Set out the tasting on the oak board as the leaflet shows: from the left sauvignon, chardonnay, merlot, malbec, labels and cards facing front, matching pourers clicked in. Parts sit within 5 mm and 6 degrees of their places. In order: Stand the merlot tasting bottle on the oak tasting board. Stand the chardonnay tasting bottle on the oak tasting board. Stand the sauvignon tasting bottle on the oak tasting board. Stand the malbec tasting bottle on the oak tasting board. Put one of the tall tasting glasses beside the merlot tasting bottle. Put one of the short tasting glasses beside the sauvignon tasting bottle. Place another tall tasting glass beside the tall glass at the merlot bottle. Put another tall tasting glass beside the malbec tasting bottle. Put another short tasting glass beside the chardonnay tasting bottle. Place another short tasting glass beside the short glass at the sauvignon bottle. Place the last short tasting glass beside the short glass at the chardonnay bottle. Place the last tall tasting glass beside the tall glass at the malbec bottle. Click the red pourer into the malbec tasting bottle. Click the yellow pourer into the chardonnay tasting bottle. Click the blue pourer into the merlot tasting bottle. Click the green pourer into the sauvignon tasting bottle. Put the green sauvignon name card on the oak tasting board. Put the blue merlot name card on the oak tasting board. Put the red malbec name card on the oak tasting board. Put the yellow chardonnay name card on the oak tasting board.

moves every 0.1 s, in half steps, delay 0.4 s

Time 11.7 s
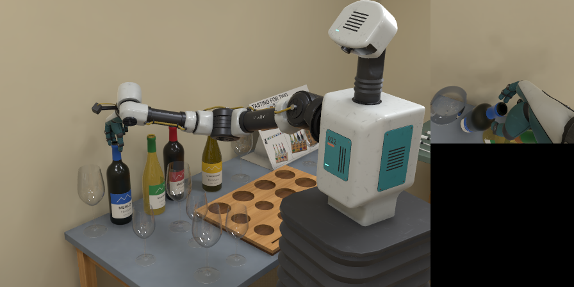C523 R419672658500600500446500584050t515514624i524579625m506579625r490540566l478539560e511646640

hold
hold
hold
Rt502514501i498491501m498490501
Rt502520501i499489500m497488499
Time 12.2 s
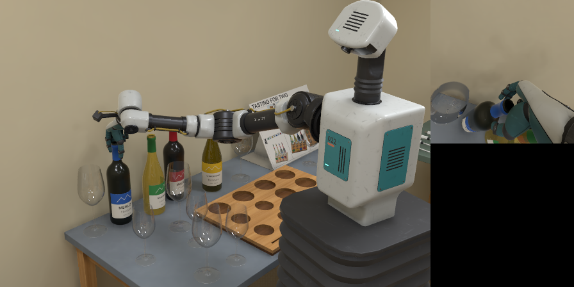C523 R419677658500600500446500584050t515514624i524579625m506579625r490540566l478539560e512648640

Ri499488499m498487498
Rt501510500i499487498m500487497
Rt501510498i499488498m500488497
Rt501515496i499488498m500488497
Rt501518495i499489497m501488496
Rt501521494m501490496
Rt500524493
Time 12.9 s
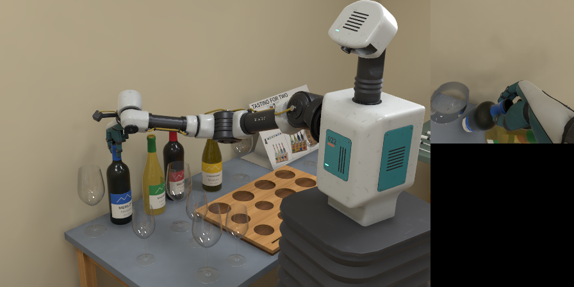C523 R419677658500600500446500584023t517529626i522568625m504566624r490540566l478539560e512648640

Rt500526492
Rt500528491
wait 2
R502490498
R502484498
R502470498
R504456498
R506442499
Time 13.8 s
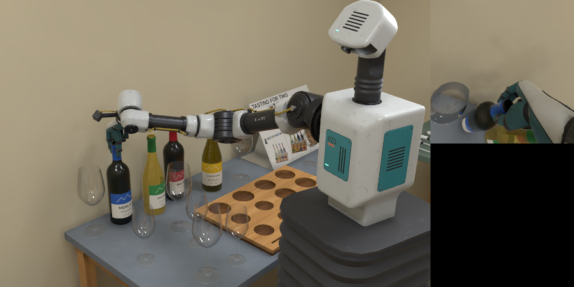C523 R419677658500600500446500584020t516530626i522567626m503564625r490540566l478539560e512648640

R506426499
R506416499
R506410499
R506404499
R506396499
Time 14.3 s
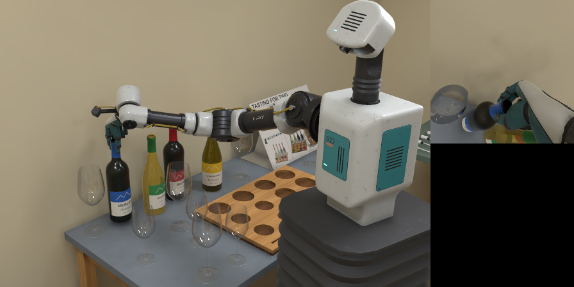C523 R418672658501600500446501584019t516532626i522568626m503565625r490540566l478539560e511646640

R506388499
R506382497
R507376493502498502500
R505378488502494502500
R504382484502490500500
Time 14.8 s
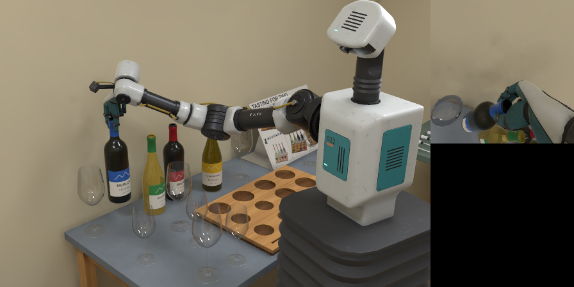C523 R418652658500600499446501584019t516532626i523568626m503565625r490540566l478539560e504641634

R502386478500488500500
R503398472500482502500
R502408466502478502500
R500426460502474502500
R497442453500470502500
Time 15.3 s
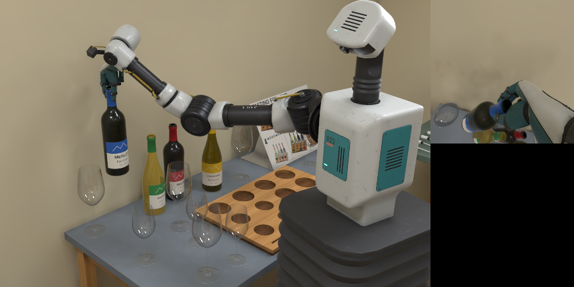C523 R418625656501600500443501582019t516532626i523568626m503565625r490540566l478539560e491628618

R497464451500466500500
R496480447500464500500
R496488445500462502500
R496488445500462502500
R498488445500462502500
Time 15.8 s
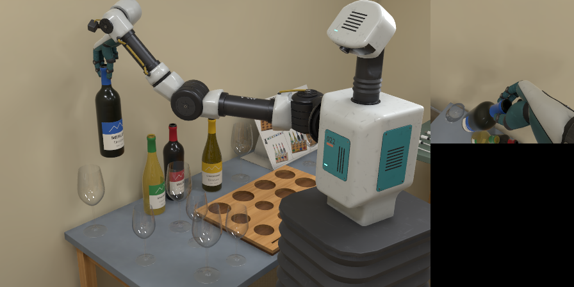C523 R417606648500600500428500569019t516532626i523568626m503565625r490540566l478539560e486614607

R498488443500462500500
R498488443500462500500
R496488443500460502500
R496488445500462502500
R496490445500462500500
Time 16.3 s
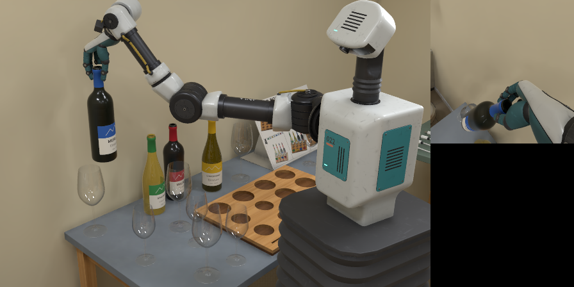C523 R414605634500600500409500542019t516532626i523568626m503565625r490540566l478539560e485615604

R496490445498462500500
R496488443498462502500
R498486443500462502500
R498486445500462502500
R496488445500462500500
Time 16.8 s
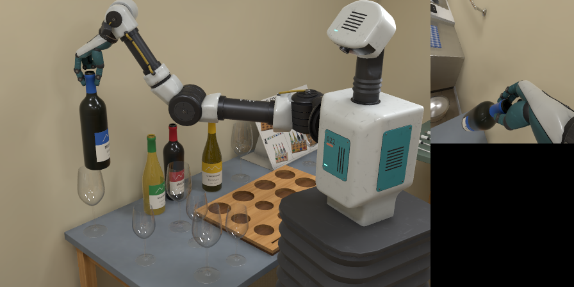C523 R411605621500600501400500509019t516532626i523568626m503565625r490540566l478539560e484616601

R496490445500462500500
R497488447500462502500
R497488449500464502500
R499488454500468502500
R500488458498472500500
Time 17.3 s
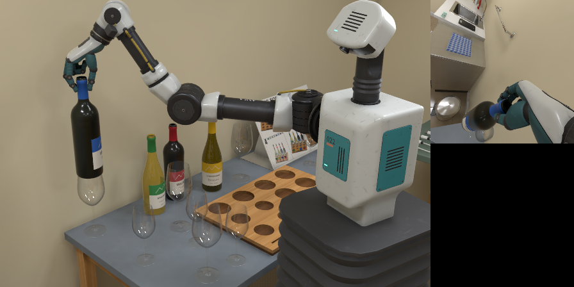C523 R409605607500600501403501475019t516532626i523568626m503565625r490540566l478539560e484613596

R502488466500476500500
R503488472500480502500
R504488478500486502500
R503488486500492502500
R505488490500496502500
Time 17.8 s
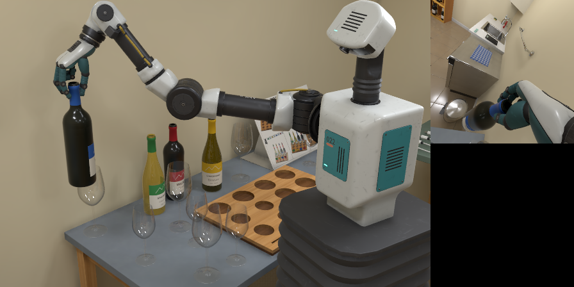C523 R406605595500600501415501447019t516532626i523568626m503565625r490540566l478539560e483607591

R507490495500498500500
R508490497
hold
hold
hold
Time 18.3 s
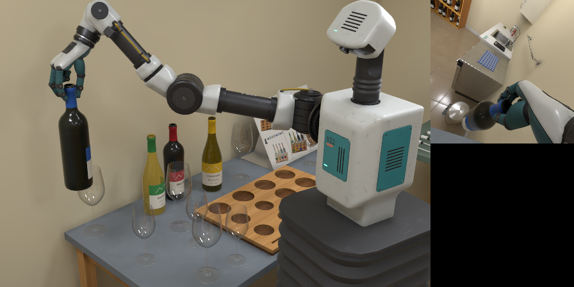C523 R405605590500600501422500438019t516532626i523568626m503565625r490540566l478539560e484604589

hold
R512488497
hold
R512490499
hold
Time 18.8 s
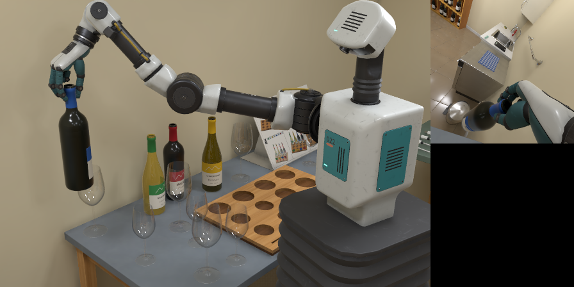C523 R405605590500600501422501437019t516532626i523568626m503565625r490540566l478539560e484603589

hold
hold
B499501499
B493504493
B484509483
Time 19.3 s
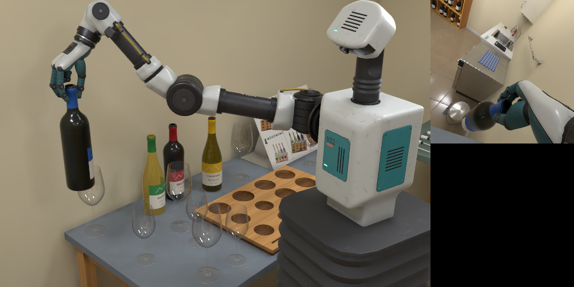C523 R406605590500600501422501437019t516532626i523568626m503565625r490540566l478539560e484605589

B475515472
B466521462
R522484500500500502500 B458526453
B452530447
B447534442
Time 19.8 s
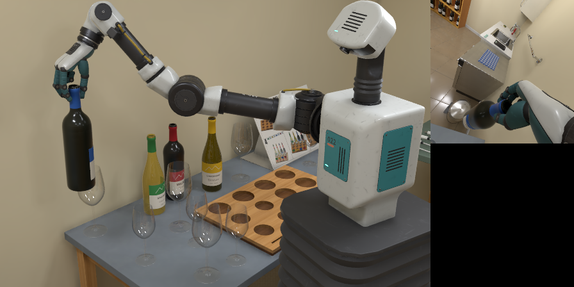C523 R409606594501600501421501439019t516532626i523568626m503565625r490540566l478539560e489605592

B446535440
B446535439
B446535439
B450532443
B455529449
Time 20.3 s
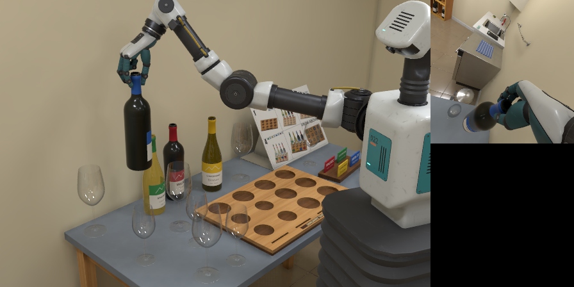C523 R450605625500600500411500455019t516532626i523568626m503565625r490540566l478539560e526606608

R500490498 B460525456
B469519465
B477514474
B487508486
hold
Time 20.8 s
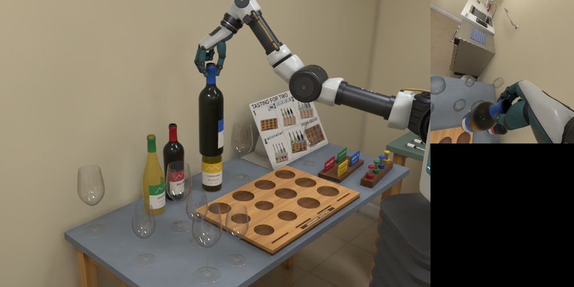C523 R504605650500600500403500475019t516532626i523568626m503565625r490540566l478539560e574605617

hold
R496492498
hold
hold
hold
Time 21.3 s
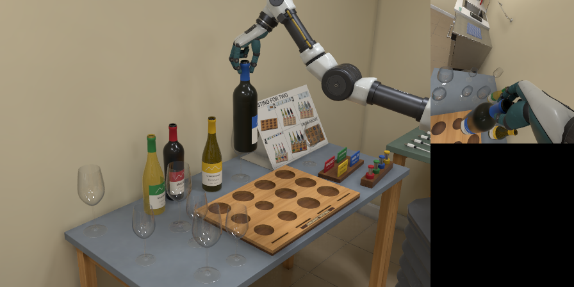C523 R526605656500600500401500483019t516532626i523568626m503565626r490540566l478539560e592604618

hold
hold
hold
hold
hold
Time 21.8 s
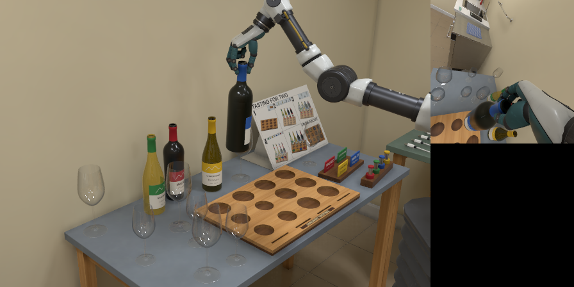C523 R524605656500600501401500483019t516532626i523568626m503565625r490540566l478539560e592605618

R508488499
R512488501500504500500
R514488505500506500500
R515492512500510500500
R516506522500514502500
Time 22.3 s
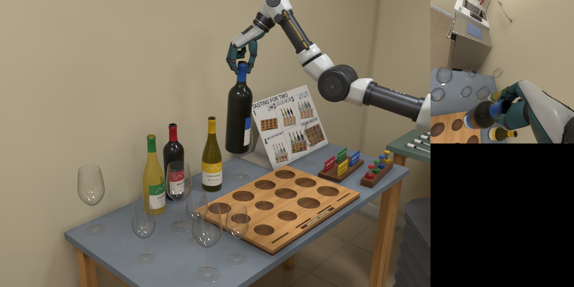C523 R524605656500600500401500483020t516532626i523568626m503565626r490540566l478539560e592605618

R521524532502520502500
R525540545502526500500
R529546553500530500500
R534552560500532502500
R536556562500534502500
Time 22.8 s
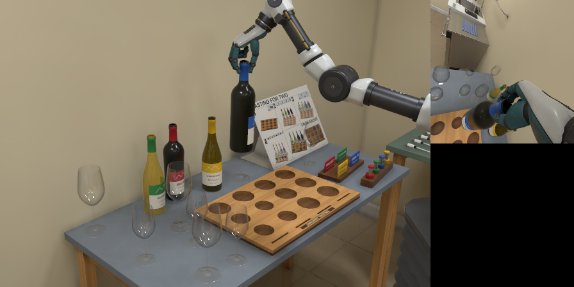C523 R526606659500600500401500490019t516532626i523568626m503565626r490540566l478539560e593606620

R537560566500538500500
R537562568500540500500
R537564570502540500500
R537564570502538500500
R537564570502538502500
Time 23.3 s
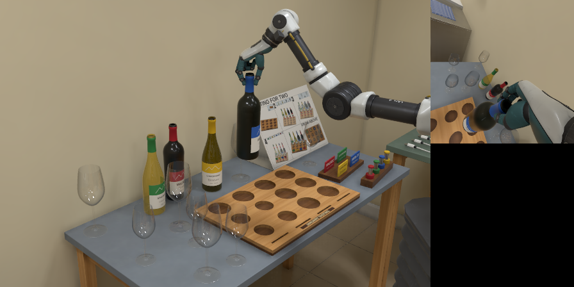C523 R532621674500600500401500516019t516532626i523568626m503565626r490540566l478539560e600623630

R537564570500540502500
R537562570502540500500
R535556564502536500500
R532552558502532500500
R531546552502530500500
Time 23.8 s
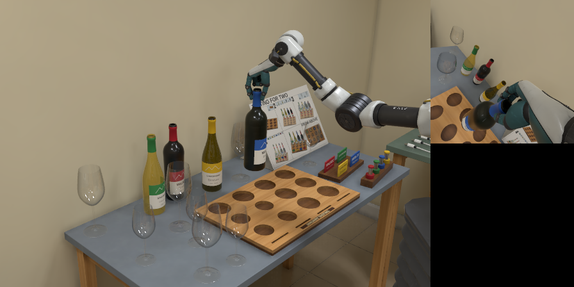C523 R540640693501600500412501548019t516532626i523568626m503565626r490540566l478539560e613635639

R524534541502526500500
R521526532502520500500
R516520522502514500500
R515518514502510500500
R512510505
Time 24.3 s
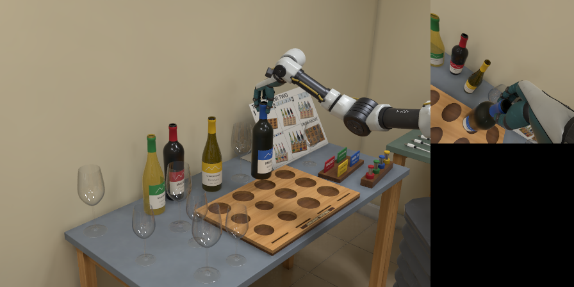C523 R547658710501600500431501572019t516532626i523568626m503565626r490540566l478539560e620639642

R510504501500504502500
R506494497
hold
R505486494502500500500
hold
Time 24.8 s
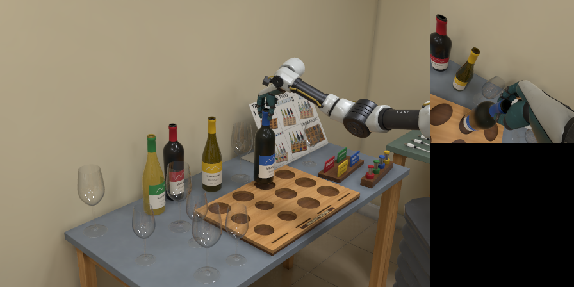C523 R550667717501600500440501580019t516532626i523568626m503565626r490540566l478539560e619640641

hold
hold
hold
hold
R509486493
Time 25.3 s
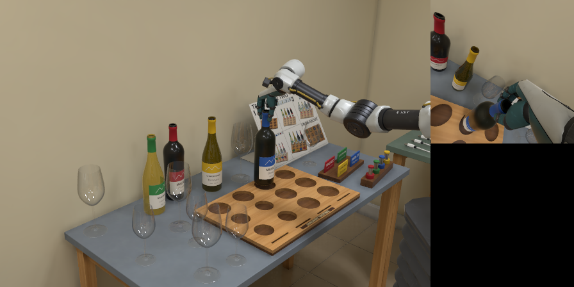C523 R550667717500600500441500581019t516532626i523568626m503565626r490540566l478539560e619640641

hold
R507484495
hold
R505486494
hold
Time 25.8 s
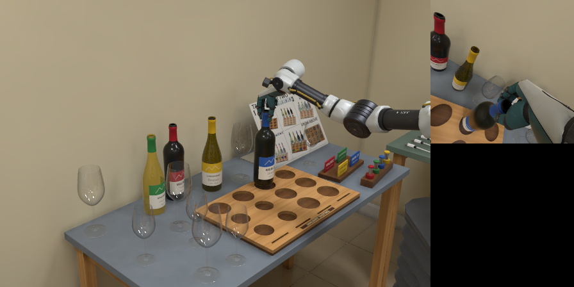C523 R550667717500600500441500581019t516532626i523568626m503565626r490540566l478539560e620641641

hold
R509488493
hold
R509486493
R509488493
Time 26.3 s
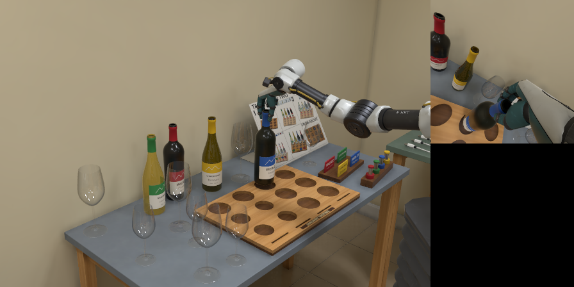C523 R550667717500600500441500581019t516532626i523568626m503565626r490540566l478539560e620640641

R509492493
R509498493
R507504495
R507508495
R507510495
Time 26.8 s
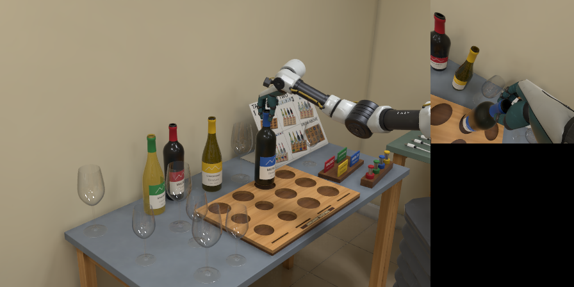C523 R551667717500600500441500581019t516532626i523568626m503565626r490540566l478539560e621641642

R507508495
R507512495
R504514496
hold
hold
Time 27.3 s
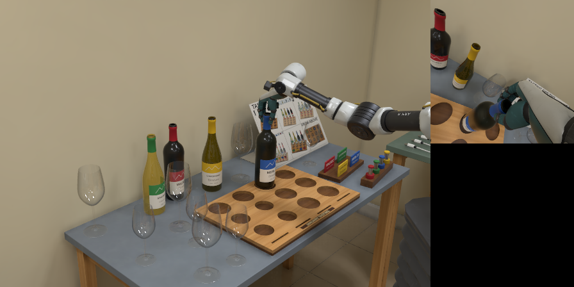C523 R551670717500600500441500581019t516532626i523568626m503565625r490540566l478539560e623643642

hold
hold
hold
R502508496
R502500496
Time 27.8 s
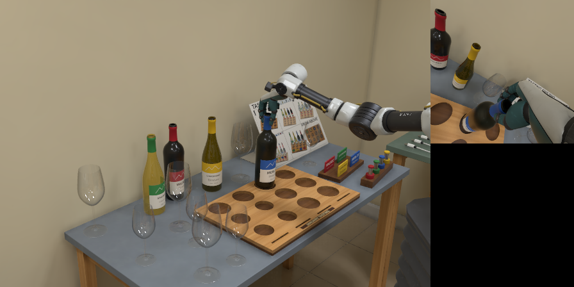C523 R552671716499600501441499581019t516532626i523568626m503564625r490540566l478539560e623643642

R502490496
R502480496
R503474494
R505468494
hold
R507474493
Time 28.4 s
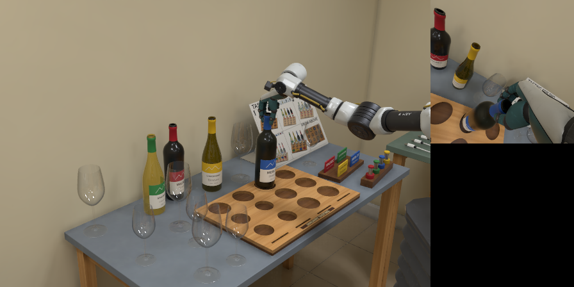C523 R552670717500600500441500581019t516532626i523568626m503565625r490540566l478539560e622643642

hold
hold
hold
hold
hold
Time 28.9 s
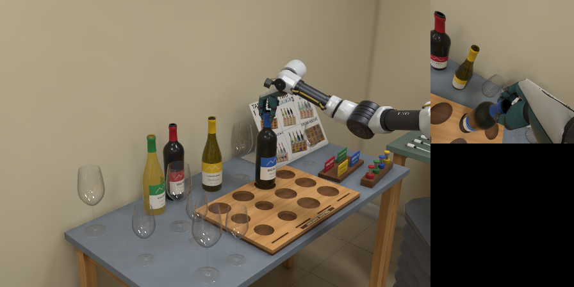C523 R552668716500600500441500581019t516532626i523568626m503565625r490540566l478539560e622642642

R507490493
R507494491
R507500493
R507502495
R507506495
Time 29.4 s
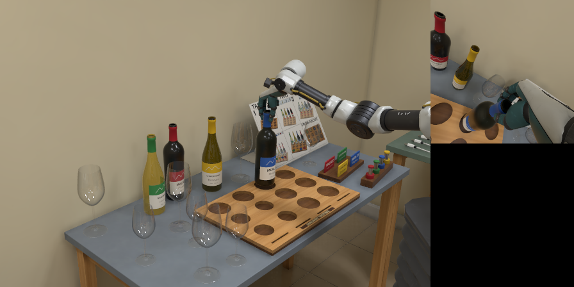C523 R551668717500600500441500581019t516532626i523568626m503565625r490540566l478539560e622642642

R505506494
R505502494
R505498494
hold
hold
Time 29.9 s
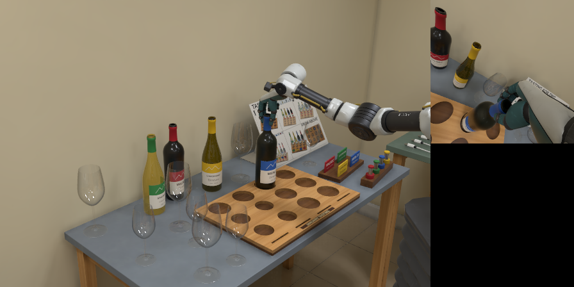C523 R552671716500600500441500581019t516532626i523568626m503565625r490540566l478539560e624643642

R505492494
hold
hold
R505500494t498502499i499493498m501494497
Rt500499500i500499500m500499500
Rt500498500i500502500m500502500
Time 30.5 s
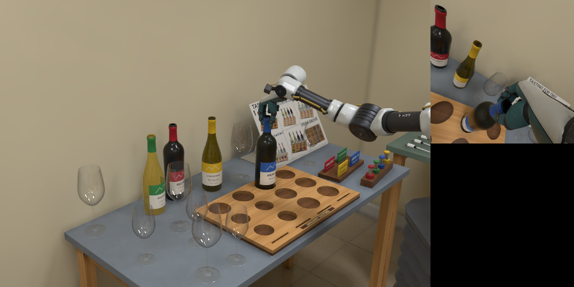C523 R552673716500600500441500581019t516532626i523568626m503565625r490540566l478539560e624644642

R505496494t500498499i500505500m499505500
R505488494t500488499i500510500m500511500
R505476494t500482499i500518499m501519499
R501456494t500486499i501513499m504517499
R497444490i501502499m503505499
R483444470500502500500t500499500i501495500m503496500
